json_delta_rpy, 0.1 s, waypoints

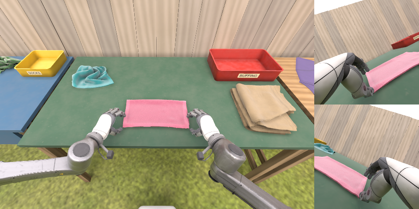R 518 -158 59, 55 30 -78, 80 7 60, 49, tips 13 18 134, 25 83 135, 7 83 135, -11 83 131. L 521 169 59, 55 -31 -78, -80 9 -60, 48, tips 13 -19 134, 25 -83 135, 7 -83 135, -12 -84 131. Base. Head 0 49. Camera 132 0 635, 66 0 -75, 0 -100 0

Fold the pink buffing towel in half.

{"right": {"position": {"x": -1.6, "y": -0.9, "z": 6.4}, "rotation": {"roll": 0.0, "pitch": -0.6, "yaw": 0.0}, "thumb": {"thumb_x": 0.2, "thumb_y": -0.8, "thumb_z": -0.7}, "index": {"index_x": 0.2, "index_y": 0.5, "index_z": 0.5}, "middle": {"middle_x": 0.1, "middle_y": 0.5, "middle_z": 0.1}, "ring": {"ring_x": 0.0, "ring_y": 0.1, "ring_z": 0.0}}, "left": {"position": {"x": -2.5, "y": 0.3, "z": 6.7}, "rotation": {"roll": -0.2, "pitch": -0.7, "yaw": 0.0}, "thumb": {"thumb_x": 0.3, "thumb_y": 0.8, "thumb_z": -0.1}, "index": {"index_x": 0.0, "index_y": -0.1, "index_z": 0.0}, "middle": {"middle_x": 0.0, "middle_y": -0.1, "middle_z": 0.0}, "ring": {"ring_x": 0.1, "ring_y": 0.1, "ring_z": -0.5}}, "base": {"forward": 0.0, "left": 0.1, "turn_left": 0.0}, "head": {"pan": 0.3, "tilt": 0.1}}
